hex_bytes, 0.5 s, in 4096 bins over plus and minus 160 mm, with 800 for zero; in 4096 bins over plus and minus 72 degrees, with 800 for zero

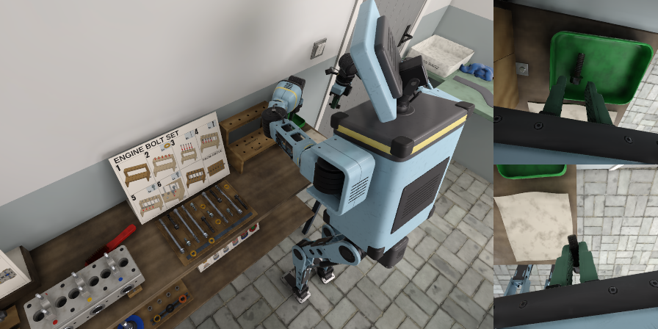R 465 806 1074, 0 100 0, 62 0 79, 10. L 272 937 1104, 1 100 0, 80 -1 60, 28. Base. Camera 1002, 5 76 65, 100 -7 0

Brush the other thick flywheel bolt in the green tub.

800800800800800800FFF86A81B96B800800800BEC800800800
